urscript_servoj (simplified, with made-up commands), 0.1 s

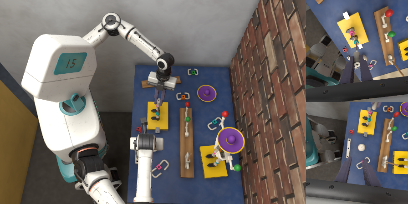R joints 141 69 -116 139 -63 76 0, 301 -195 297, 10 24 -97, 92 -39 0, 34. L joints 105 20 -103 85 122 -77 112, 442 12 236, -19 -24 -95, 78 -62 -1, 16. Torso joints 393. Base. Camera 177 -539 1474, 17 41 -90, 93 -37 1
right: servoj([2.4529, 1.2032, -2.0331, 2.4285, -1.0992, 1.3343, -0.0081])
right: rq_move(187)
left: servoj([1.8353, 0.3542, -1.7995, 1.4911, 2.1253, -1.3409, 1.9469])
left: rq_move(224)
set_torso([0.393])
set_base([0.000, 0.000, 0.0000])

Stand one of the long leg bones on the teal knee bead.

right: servoj([2.4533, 1.2051, -2.0334, 2.4294, -1.0996, 1.3345, -0.0088])
left: servoj([1.8225, 0.3509, -1.8007, 1.4947, 2.1186, -1.3270, 1.9493])
left: rq_move(254)
